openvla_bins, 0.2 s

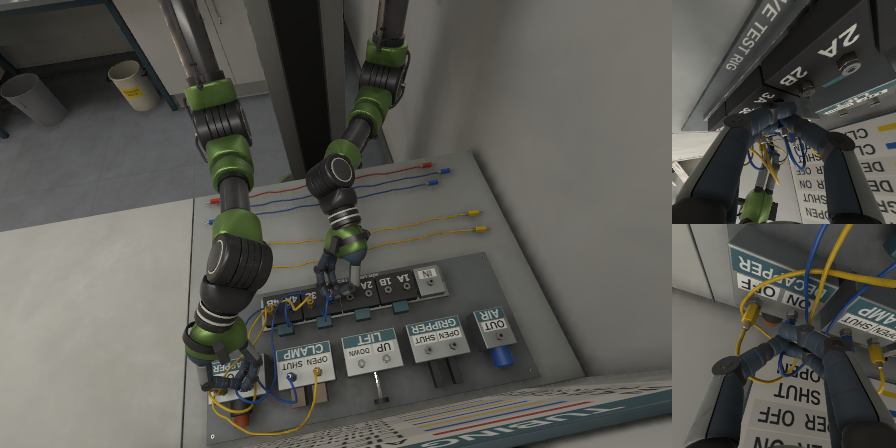R -169 274 546, 14 86 49, 85 -36 39, 0, tips 0 -4 141, 12 3 144, -12 7 144. L -3 142 648, -20 93 32, 75 36 -55, 0, tips 0 4 142, 12 5 142, -12 -12 146. Base. Camera 707, -5 -48 -87

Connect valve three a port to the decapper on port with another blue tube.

128 129 129 128 128 128 0 128 128 128 128 128 128 128 128 128 128 128 128 128 128 128 0 128 128 128 128 128 128 128 128 128 128 128 128
